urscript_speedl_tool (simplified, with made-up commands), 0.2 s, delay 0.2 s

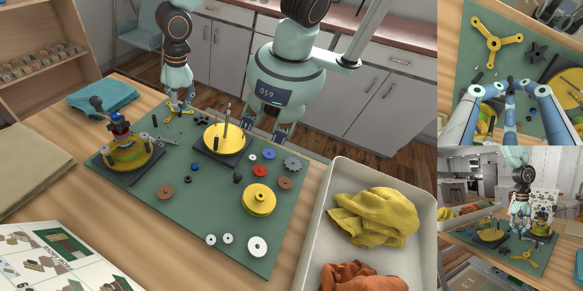R -95 444 558, -1 100 -1, 79 0 -61, 9, tips 0 -12 146, 11 6 146, -11 7 146. Base. Camera 553, 6 75 66, 100 -8 0

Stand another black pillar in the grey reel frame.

speedl(in_tool([0.080, 0.157, -0.121, 0.00, 0.00, 0.00]), a=5)
rq_move(255)
set_thumb([0.000, 0.000, 0.000])
set_index([-0.004, -0.003, -0.005])
set_middle([0.000, 0.000, 0.000])
set_base([0.000, 0.000, 0.00])
